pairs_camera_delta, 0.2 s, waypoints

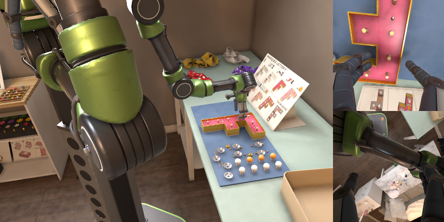R -205 -112 444, 9 82 56, 89 19 -42, 126, tips 0 -75 146, 12 74 147, -12 74 147. L 399 10 1440, 7 85 52, -11 -51 85, 72, tips 0 45 145, 12 -44 147, -12 -43 146. Base. Camera 1736, -9 -82 -56

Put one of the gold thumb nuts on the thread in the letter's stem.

R: position x=-1 y=+0 z=+0 rotation rx=+0.0 ry=+0.0 rz=-0.1 | L: position x=+0 y=+3 z=-5 grip=-11 thumb thumb_x=+0 thumb_y=-9 thumb_z=+0 index index_x=+0 index_y=+8 index_z=-1 middle middle_x=+0 middle_y=+9 middle_z=+0 | base forward=+0 left=+0 turn_left=-0.1
